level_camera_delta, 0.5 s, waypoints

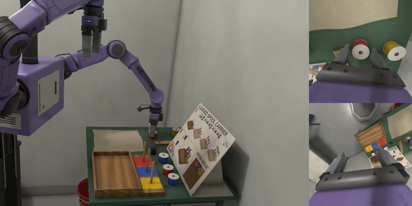R -198 214 1112, 0 100 0, 13 0 99, 94. L 68 732 1636, 0 100 0, 13 0 99, 62. Base. Camera 1569, 3 32 95, 99 -10 0

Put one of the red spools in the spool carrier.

R500500500 L500482498500500500473 B500500500
